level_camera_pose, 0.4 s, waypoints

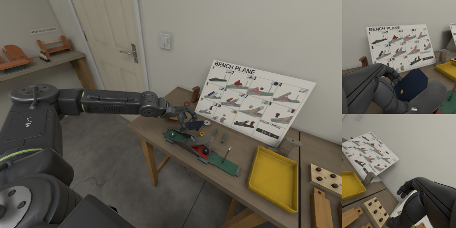R 529 331 65, 11 91 41, 25 -42 87, 52, tips 11 7 104, 18 72 105, 3 72 105, -8 31 50, -17 32 45. L 83 404 381, 54 78 -30, -59 10 -80, 45, tips 12 -10 105, 20 -67 105, 6 -67 105, -9 -35 47, -18 -35 43. Base. Camera 1373, 0 67 74, 100 0 0
R632583266511591541525458587052t500500500i500500500m500500500r500500500l500500500 L521601345554578470441510420045t500500500i500500500m500500500r500500500l500500500 B500500500

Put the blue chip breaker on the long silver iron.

R632583266511591540525458587052l501500500 L518610343559570460442502419030t502478496i499511498m499511497
